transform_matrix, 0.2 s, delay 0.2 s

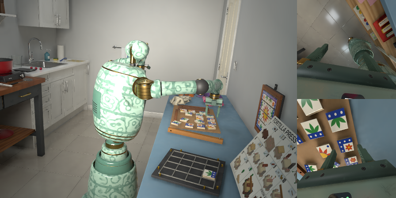R 632 -217 55, 0 -1 -100, 78 -63 0, 66. L 320 340 166, 0 0 -100, 0 -100 0, 110. Base. Camera -489 -1419 569, 44 86 -26, 90 -44 7
right matrix: 0.631 0.776 0.000 0.632 0.776 -0.631 -0.007 -0.217 -0.005 0.004 -1.000 0.055; gripper: 0.066
left matrix: 1.000 0.001 0.001 0.320 0.001 -1.000 0.001 0.340 0.001 -0.001 -1.000 0.166; gripper: 0.110
base: 0.000 0.000 0.000

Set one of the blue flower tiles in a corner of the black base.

right matrix: 0.624 0.781 0.000 0.634 0.781 -0.624 -0.007 -0.214 -0.006 0.004 -1.000 0.037
